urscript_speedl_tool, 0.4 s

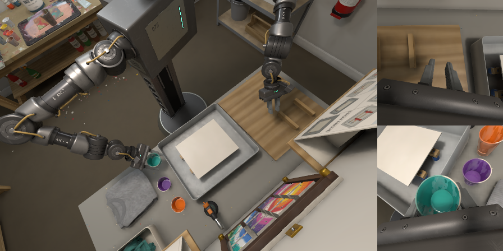R -261 808 143, 67 73 -13, -25 6 -97, 60. L 303 770 368, 20 82 -54, -94 0 -35, 24. Base. Camera 915, -13 92 37, 99 14 0

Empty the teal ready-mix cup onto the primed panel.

speedl(in_tool([0.138, -0.157, 0.114, 0.27, -0.21, 0.28]), a=5) # right
rq_move(118) # right
speedl(in_tool([0.000, 0.000, 0.000, 0.00, 0.00, 0.00]), a=5) # left
rq_move(200) # left
set_base([0.000, 0.000, 0.000])
